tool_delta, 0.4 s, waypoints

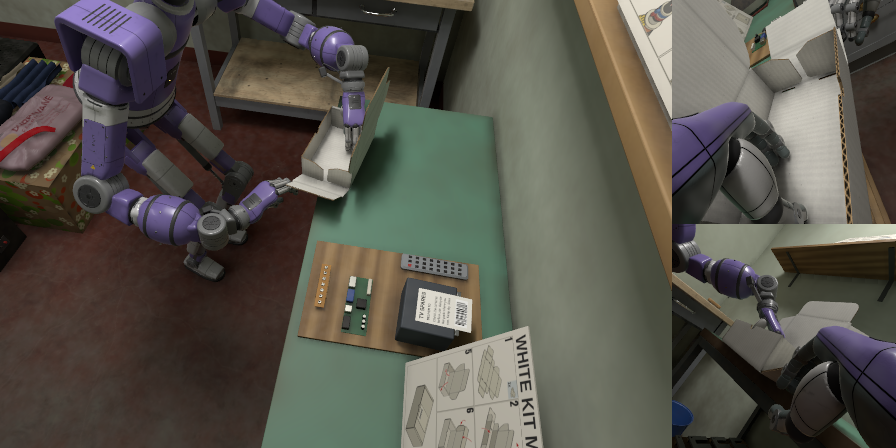R -95 918 744, 57 65 50, 48 -76 43, 23, tips 17 34 121, 21 70 124, 5 74 124, -12 79 121. L 82 896 951, 0 100 -2, -14 2 99, 52, tips 15 -13 124, 21 -80 126, 4 -80 126, -13 -81 121. Base. Camera 1674, 4 81 58, 100 -5 0

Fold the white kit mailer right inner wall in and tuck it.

R489546480504517486525t499482504i500507502m499507502r500501500 L501501510502500500498t500497500i500500500m500500500r500501500 B500500500
